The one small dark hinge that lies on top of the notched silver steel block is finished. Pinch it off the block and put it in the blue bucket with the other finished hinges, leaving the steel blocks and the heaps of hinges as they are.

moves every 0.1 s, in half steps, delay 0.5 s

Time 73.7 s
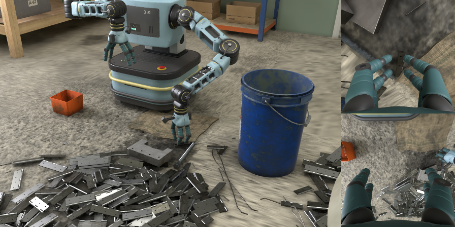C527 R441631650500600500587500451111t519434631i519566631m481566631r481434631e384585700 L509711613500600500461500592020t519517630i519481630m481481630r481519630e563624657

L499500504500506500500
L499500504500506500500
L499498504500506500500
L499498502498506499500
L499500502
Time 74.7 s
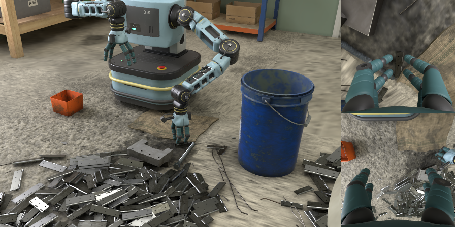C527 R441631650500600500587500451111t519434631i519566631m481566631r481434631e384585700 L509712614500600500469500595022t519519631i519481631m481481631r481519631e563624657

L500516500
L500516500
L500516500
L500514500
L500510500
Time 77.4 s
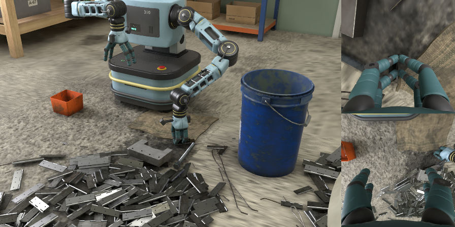C527 R441631650500600500587500451111t519434631i519566631m481566631r481434631e384585700 L508717617500600500471500596000t519507630i519496630m481495630r481506631e562626658

L490496497
L483494495
L479494494e484504489
L475492493
L473490492
L475484493
L477478493
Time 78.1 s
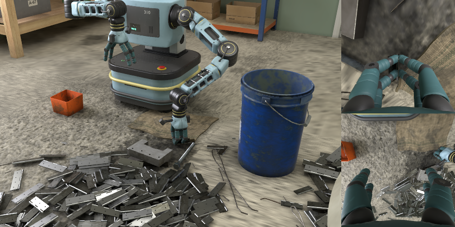C527 R441631650500600500587500451111t519434631i519566631m481566631r481434631e384585700 L506716616500600500471500596000t519507630i519496630m481495630r481506631e561627657

L483470495
L486462498
L492454498
L496450499
L502450501
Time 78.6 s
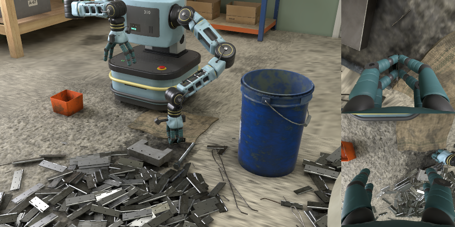C527 R441631650500600500587500451111t519434631i519566631m481566631r481434631e384585700 L501714615500600500471500596000t519507630i519496630m481495630r481506631e558628655

L502456501
L502470501
hold
hold
hold
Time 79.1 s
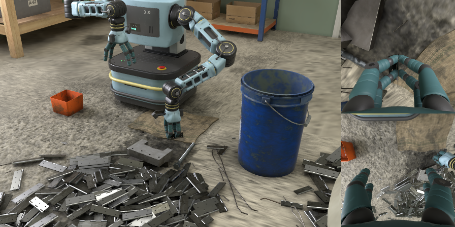C527 R441631650500600500587500451111t519434631i519566631m481566631r481434631e384585700 L500705614500600500471500596000t519507630i519496630m481495630r481506631e560625655

hold
L506476500
L511452497500498500500
L521416494498494499500
L530392490499492498500
L536376490499492498500
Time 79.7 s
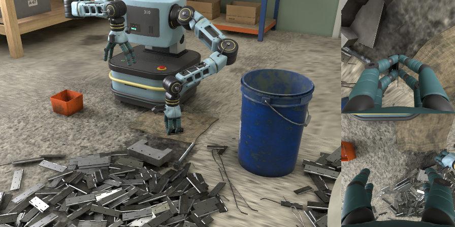C527 R441631650500600500587500451111t519434631i519566631m481566631r481434631e384585700 L500702614500600500471500596000t519507630i519496630m481495630r481506631e561623655

L543372488499492498500
L550374486499490498500
L561378483497488497500
L570384481496488499500
L578388477496486499500
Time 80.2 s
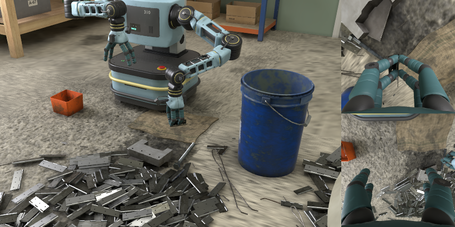C527 R441631650500600500587500451111t519434631i519566631m481566631r481434631e384585700 L504685613500600499467501595000t519507630i519496630m481495630r481506631e566615656

L584390477497486497500
L586392475497486497500
L586392475497486497500
L586394475497486497500
L584394477497484497500
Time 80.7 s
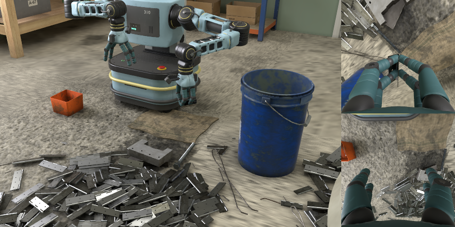C527 R441631650500600500587500451111t519434631i519566631m481566631r481434631e384585700 L517660609501600496460504592000t519507630i519496630m481495630r481506631e574601661

L584394477497484497500
L586396477497484497500
L590400477497486497500
L599414475497488497500e499508496
L608428473497488497500
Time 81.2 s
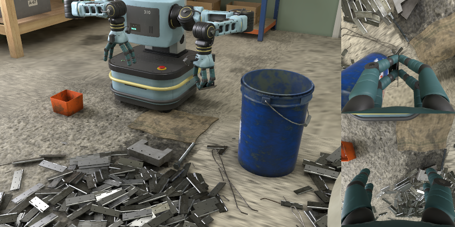C527 R441631650500600500587500451111t519434631i519566631m481566631r481434631e384585700 L535638604503600494451507587000t519507630i519496630m481495630r481506631e579591668

L619452472497488497500
L627472473497490497500
L631486472497492497500
L633492473497492497500
L633498473497492495500
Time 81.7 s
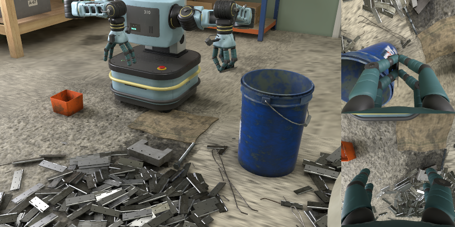C527 R441631650500600500587500451111t519434631i519566631m481566631r481434631e384585700 L555618598505600492442509581000t519507630i519496630m481495630r481506631e579590669

L629510473
L609544476501494498500
L585580479504496499500
L555610485508496500500
L530624490508498502500
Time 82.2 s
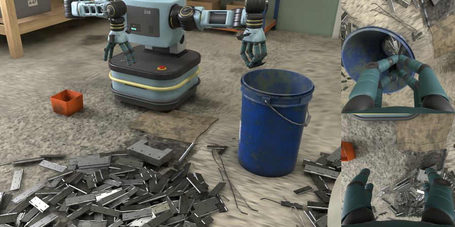C527 R441631650500600500587500451111t519434631i519566631m481566631r481434631e384585700 L583614592505599491437510577000t519506630i519496630m481495630r481506631e578592667

L514632494508500502500
L507634498508500502500
L502636499506500502500
L502634499503500503500
L502620501
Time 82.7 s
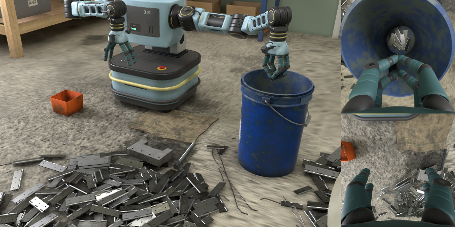C527 R441631650500600500587500451111t519434631i519566631m481566631r481434631e384585700 L599630588504600494435507575000t519507630i519496630m481495630r481506631e574597661

L502602501
L501576502
L499554502
L499532502
hold
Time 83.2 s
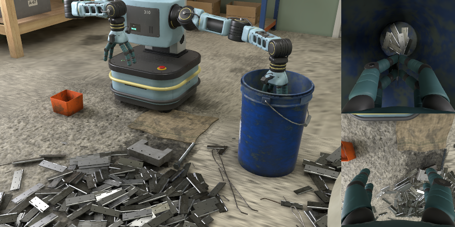C527 R441631650500600500587500451111t519434631i519566631m481566631r481434631e384585700 L600659588501600499435502576000t519507630i519496630m481495630r481506631e573602660

hold
hold
hold
Lt500490495i500514492m500515492r500485492
L500498500t500499500i500499500m500499500r500499500
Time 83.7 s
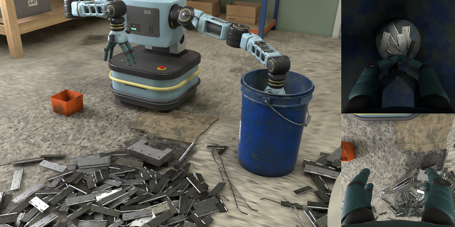C527 R441631650500600500587500451111t519434631i519566631m481566631r481434631e384585700 L600671588501600499435502576000t519507630i519496630m481495630r481506631e572606659

Lt500502500i500498500m500498500r500502500
Lt500504500i500496500m500496500r500504500
Lt500511500i500489500m500489500r500512500
Lt500519500i500478500m500480500r500520499
Lt500515501i500483501m500484501r500516500
Lr500509500
Lm500496500
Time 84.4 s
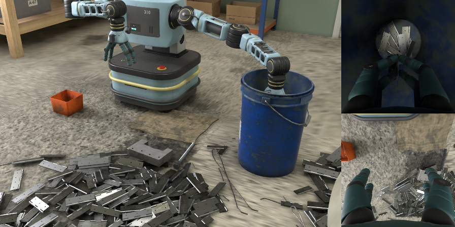C527 R441631650500600500587500451111t519434631i519566631m481566631r481434631e384585700 L600671588501600498435502576000t519508630i519493630m481492631r481508631e572607659

Li500499500
L499498502
hold
hold
L499496502
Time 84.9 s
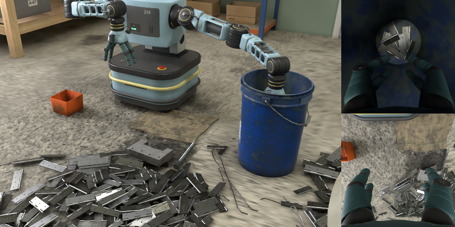C527 R441631650500600500587500451111t519434631i519566631m481566631r481434631e384585700 L600671588501600498435502576036t519526631i519474631m481475631r481526631e572607659

L499486502
L499468502
L499436502
L498404501
L499378504499498498500
L497366503497498497500
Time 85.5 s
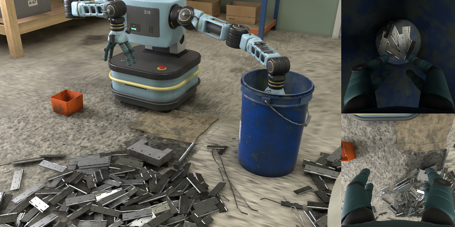C527 R441631650500600500587500451111t519434631i519566631m481566631r481434631e384585700 L600671588501600498435502576037t519527631i519474631m481473631r481526631e572606659

L498362506495498496500
L496362505493500496500
L496362507493500496500
L496360507493500496500
L496372507493500496500
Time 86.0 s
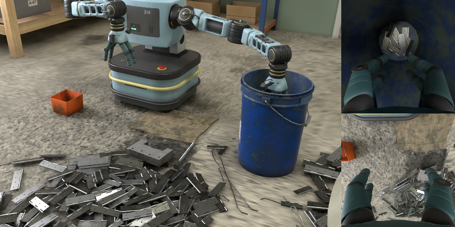C527 R441631650500600500587500451111t519434631i519566631m481566631r481434631e384585700 L600654588502600498434503575037t519527631i519474631m481473631r481526631e574600661

L496392505493500496500
L496424505e481480480
L497458503
L498482501
L498496499501500498500
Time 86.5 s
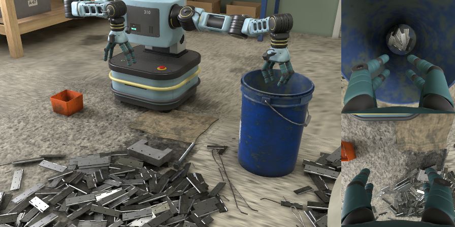C527 R441631650500600500587500451111t519434631i519566631m481566631r481434631e384585700 L600625588505600493434509575037t519527631i519474631m481473631r481526631e572597659

hold
hold
L476498505500498500500
L449500510
L418502517500494500500
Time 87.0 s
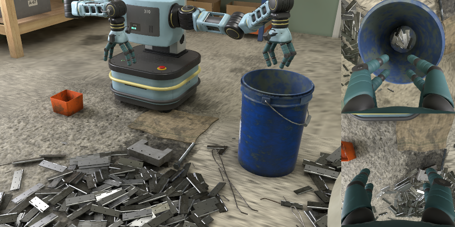C527 R441631650500600500587500451111t519434631i519566631m481566631r481434631e384585700 L600613589506599490435512575037t519527631i519474631m481473631r481526631e570594656

L391502522499494502500e540484554
L375504528501492502500e533480545
L371506528503494505500e521486529
L370508530505492506500e510492515
L371508529503492505500e504500501
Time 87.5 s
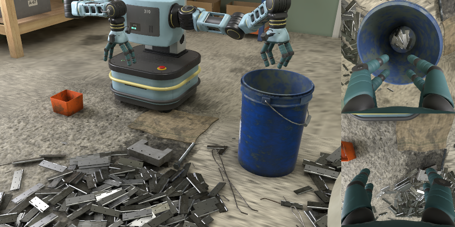C527 R441631650500600500587500451111t519434631i519566631m481566631r481434631e384585700 L595613589508599490434512574037t519527631i519474631m481473631r481526631e574595660

L371512527503492505500e496508493
L374520525503490505500
L384540524502488507500
L395562523502486507500
L413584520503484505500
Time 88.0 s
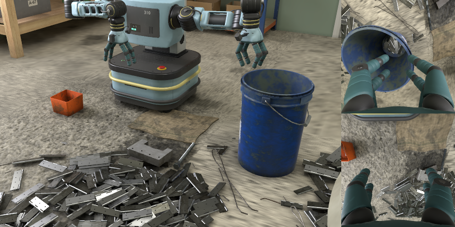C527 R441631650500600500587500451111t519434631i519566631m481566631r481434631e384585700 L570615594508599491430512570037t519527631i519474631m481473631r481526631e578592667

L426602518505482506500
L437610517505480506500
L441614516504480507500
L444614515502480507500
L444616515502482507500
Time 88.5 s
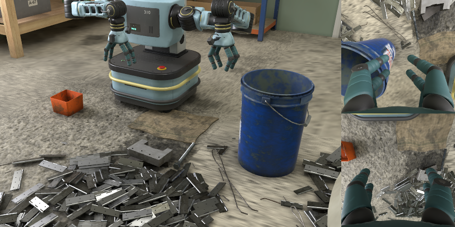C527 R441631650500600500587500451111t519434631i519566631m481566631r481434631e384585700 L545623599506600493424509565037t519527631i519474631m481473631r481526631e577593665

L448618514503482505500
L452618513503484505500
L459620511501486504500
L466622509501488504500
L474624509501490502500
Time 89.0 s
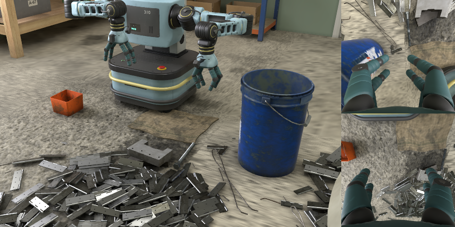C527 R441631650500600500587500451111t519434631i519566631m481566631r481434631e384585700 L532646602504600497416505554037t519527631i519474631m481473631r481526631e576596664

L479624506499492502500
L484624506499492502500e476546482
L486626504
L489626503499496502500
L491622502
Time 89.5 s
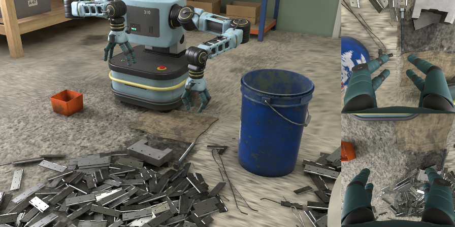C527 R441631650500600500587500451111t519434631i519566631m481566631r481434631e384585700 L523672604501600499410501544037t519527631i519474631m481473631r481526631e573605660

L496608501498498499500
L498588501
L500568500
L500550500
L502538501
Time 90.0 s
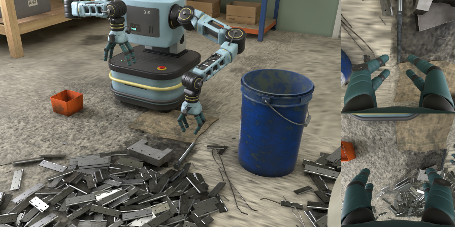C527 R441631650500600500587500451111t519434631i519566631m481566631r481434631e384585700 L520699605500600501408500540037t519527631i519474631m481473631r481526631e567616657

L502526501
L500514500
hold
hold
hold
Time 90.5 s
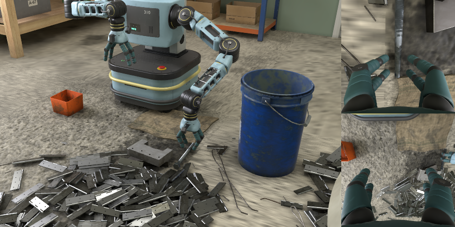C527 R441631650500600500587500451111t519434631i519566631m481566631r481434631e384585700 L519716605501600500408500539037t519527631i519474631m481473631r481526631e562623656

Lt500495500i500505500m500505500r500495500
hold
Lt500495500i500505500m500505500r500495500
Lt500495500i500505500m500505500r500495500
Lt500495500i500505500m500505500r500495500
Lt500495500i500505500m500505500r500495500
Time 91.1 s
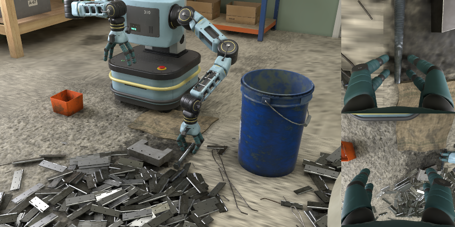C527 R441631650500600500587500451111t519434631i519566631m481566631r481434631e384585700 L519718605500600500408501539035t519526631i519474631m481474631r481525631e562624656

Lt500495500i500505500m500505500r500495500
Lt500495500i500505500m500505500r500495500
Lt500495500i500505500m500505500r500495500
Lt500500499i500502500m500501500r500495500
Lt500496498i500505498m500506498r500495498
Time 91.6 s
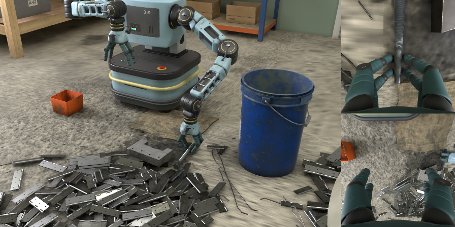C527 R441631650500600500587500451111t519434631i519566631m481566631r481434631e384585700 L519718605500600500408501539019t519517631i519482631m481482631r481518631e562624656

Lt500490496i500514494m500514494r500487494
Lt500485494i500521490m500522490r500479490
Lt500485494i500522490m500523489r500478489
Li500521490
hold
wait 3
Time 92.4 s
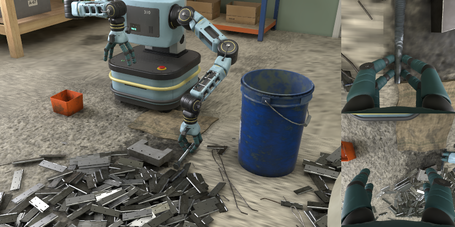C527 R441631650500600500587500451111t519434631i519566631m481566631r481434631e384585700 L519718605501600500408501539010t519513631i519487631m481486631r481512631e562624656

L500496500
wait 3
L496496499500498500500
L494496500500494500500
L489496501500492500500
L487496500500490500500
L485498500500490500500
L484498499500488500500
L485498502498488499500
L487496502498490499500
L489496503500492500500
L491496502500494500500
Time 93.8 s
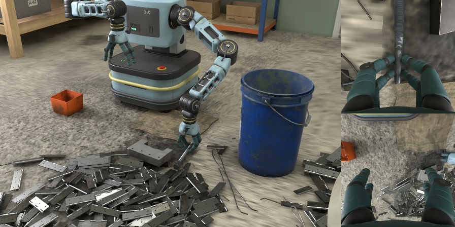C527 R441631650500600500587500451111t519434631i519566631m481566631r481434631e384585700 L518718605501600500406500535010t519513631i519487631m481486631r481512631e561625655

hold
hold
hold
Lt500489496i500516493m500517493r500484493
L500498500t500496499i500506498m500506498r500494498
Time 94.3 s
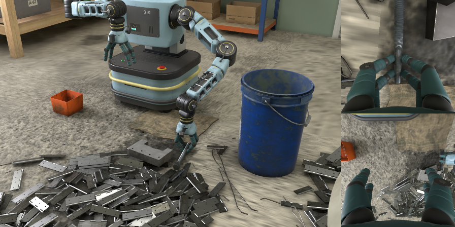C527 R441631650500600500587500451111t519434631i519566631m481566631r481434631e384585700 L515718606501600500404501528010t519513631i519487631m481486631r481512631e559626655

Lt500501500i500499500m500499500r500501500
Lt500503500i500497500m500497500r500503500
Lt500505500i500495500m500495500r500505500
Lt500517499i500483499m500483499r500518499
Lt500524500i500476500m500477500r500525500
Li500480500
Lr500512500
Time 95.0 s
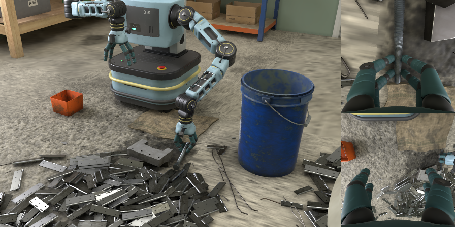C527 R441631650500600500587500451111t519434631i519566631m481566631r481434631e384585700 L514718605501600500404501527013t519514631i519485631m481484631r481514631e559626655

Lt500503500
hold
hold
hold
hold
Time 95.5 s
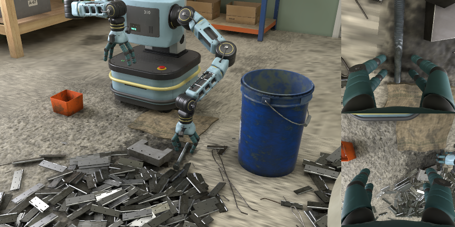C527 R441631650500600500587500451111t519434631i519566631m481566631r481434631e384585700 L514718605501600500404501527059t519538631i519463631m481463631r481537631e559626655

L500496500
L499486502
L499472502
L500454500
L502436501
L501418502
L502404507
L502398515
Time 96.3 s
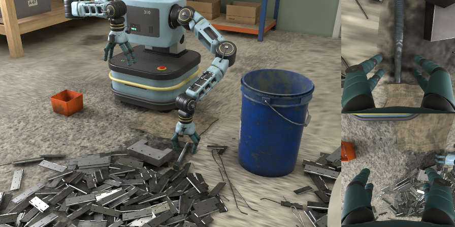C527 R441631650500600500587500451111t519434631i519566631m481566631r481434631e384585700 L514717606501600500404501527064t519540631i519460631m481460631r481540631e560625655

L501396523
L502396530
L501396534
L502396536
L502398536
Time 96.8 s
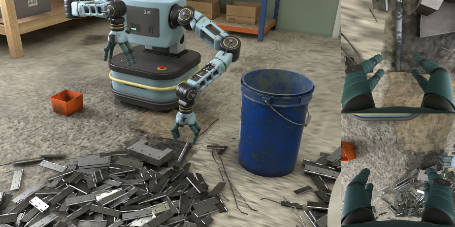C527 R441631650500600500587500451111t519434631i519566631m481566631r481434631e384585700 L515702606501600499404501527064t519540631i519460631m481460631r481540631e566617656

L503408532502500501500
L502422528
L501448519
hold
hold
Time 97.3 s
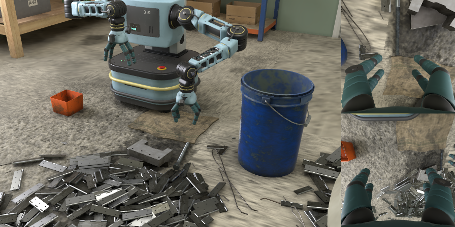C527 R441631650500600500587500451111t519434631i519566631m481566631r481434631e384585700 L515680613501600499404501527064t519540631i519460631m481460631r481540631e573605660

hold
hold
hold
hold
hold
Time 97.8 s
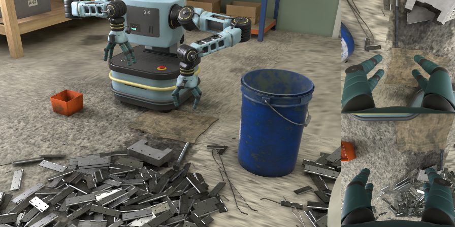C527 R441631650500600500587500451111t519434631i519566631m481566631r481434631e384585700 L515668617500600500404501527064t519540631i519460631m481460631r481540631e575600663

L500498500
hold
hold
hold
hold
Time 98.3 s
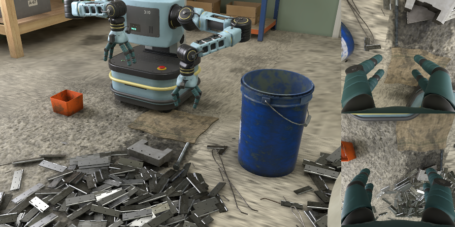C527 R441631650500600500587500451111t519434631i519566631m481566631r481434631e384585700 L515668617500600500404500527064t519540631i519460631m481460631r481540631e575600662

hold
hold
hold
hold
hold
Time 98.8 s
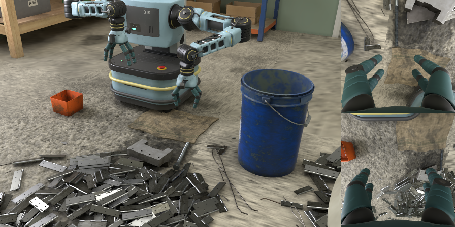C527 R441631650500600500587500451111t519434631i519566631m481566631r481434631e384585700 L515668617500600500404500527064t519540631i519460631m481460631r481540631e575600662

done
